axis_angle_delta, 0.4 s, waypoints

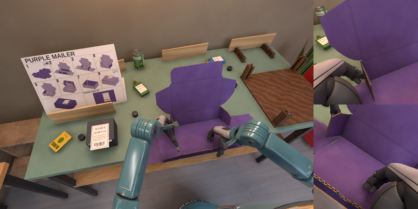R 371 -42 829, -25 20 -95, 97 1 -25, 67, tips 15 6 124, 21 88 125, 4 88 125. L 443 129 882, -23 -50 -84, -96 -1 27, 96, tips 16 11 123, 20 -106 124, 4 -105 125. Base. Camera 143 228 1517, 59 -8 -81, -18 -98 -4

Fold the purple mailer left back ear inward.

right position: -0.1 -0.1 -0.9; rotation: 0.08 0.99 0.12 1.5; gripper: 7.9; thumb: 0.0 0.0 0.0; index: 0.0 0.0 0.0; middle: -0.1 2.5 -0.1
left position: 0.5 -4.0 -0.8; rotation: -0.08 -0.98 -0.19 2.2; thumb: 0.0 0.1 0.0; index: 0.1 0.1 0.1; middle: 0.1 0.0 0.1
base: 0.0 0.0 0.0
